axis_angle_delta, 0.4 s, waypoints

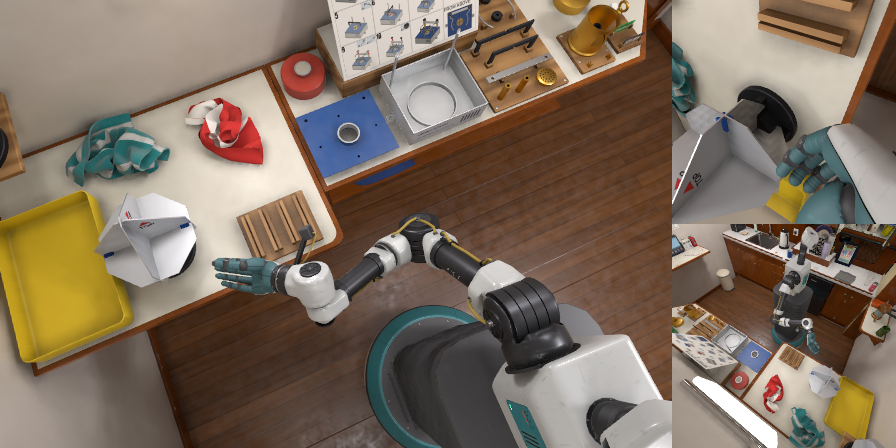R 508 -493 199, 88 -43 18, 8 -22 -97, 50, tips 15 14 125, 21 79 125, 4 80 125, -12 80 122, -27 82 109. Base. Camera 342 -236 1133, -10 -26 -96, -94 35 0

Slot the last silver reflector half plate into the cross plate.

done
